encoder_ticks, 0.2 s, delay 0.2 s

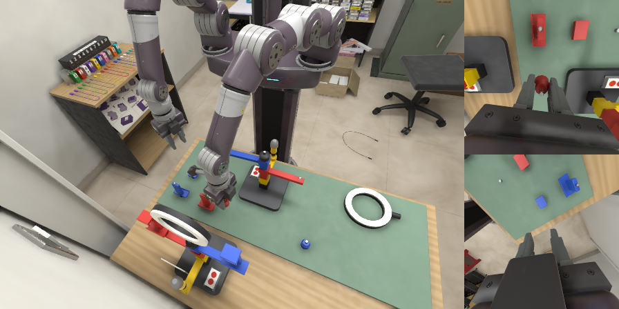R joints 0 39 11 109 0 21 -68, 434 -189 196, -1 0 -100, 93 -38 -1, 33. L joints -17 71 1 70 0 36 95, 548 43 109, 1 0 -100, -98 20 -1, 26. Torso joints 840. Base. Camera 806 265 765, -53 -33 -78, -41 90 -11
2047,2495,2168,3293,2047,2288,1277,33,1858,2860,2062,2848,2047,2461,3130,26,840,0,0,2048

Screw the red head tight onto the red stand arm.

2047,2495,2168,3292,2047,2288,1278,33,1954,2646,2149,3116,2065,2326,3308,0,840,0,0,2048
